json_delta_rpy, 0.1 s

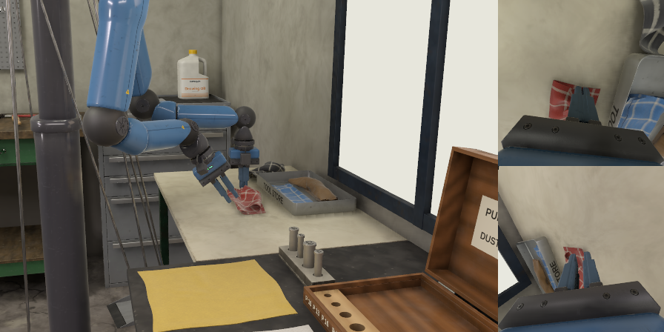R 337 -91 860, 56 -8 -82, -82 9 -57, 14. L 442 151 822, 0 0 -100, 99 -12 0, 2. Base. Camera -31 -1522 1289, 27 93 -23, 96 -28 1

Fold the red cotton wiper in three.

{"left": {"position": {"x": -0.7, "y": 0.0, "z": 0.7}, "rotation": {"roll": 0.1, "pitch": 0.4, "yaw": 0.0}, "grip": 0.00}}
